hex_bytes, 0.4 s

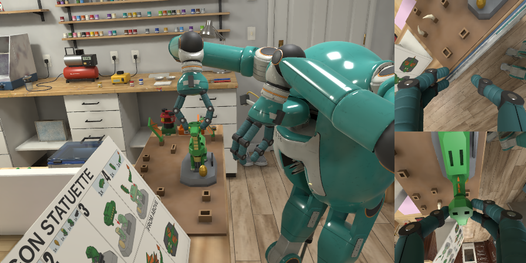R -25 306 857, 0 92 -40, 100 -3 -7, 31, tips 0 -23 145, 12 25 146, -12 24 146. L 103 331 686, -38 93 -4, 73 32 61, 36, tips 0 27 145, 12 -26 147, -12 -26 147. Base. Camera 1372, -2 36 93, 100 5 0

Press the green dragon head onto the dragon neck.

8197FB845800800800E108008657BD8007B77D48007AD7D3800800800800800800B73800800800800800800800800800800800800
